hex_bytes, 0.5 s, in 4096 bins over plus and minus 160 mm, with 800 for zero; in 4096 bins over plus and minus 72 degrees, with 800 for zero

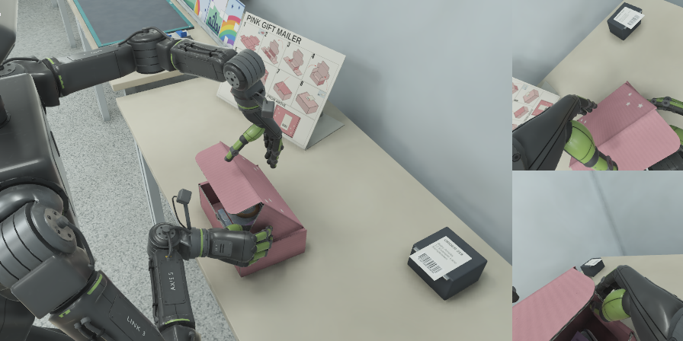R 13 806 713, 62 41 67, 78 -18 -60, 1, tips 14 38 124, 20 56 126, 4 52 125, -12 51 121, -28 50 110. L -14 702 830, -41 90 -18, -82 -45 -36, 96, tips 15 12 123, 21 -106 124, 3 -107 125, -13 -107 122, -28 -104 102. Base. Camera 1733, 0 66 75, 100 1 0

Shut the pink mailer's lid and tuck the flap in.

800800800800800800FFF80F8097FA8008008007FC8168138008008008008008007F88028BF80B80B7F5000800800800800800800800800800800800800800800800800800800
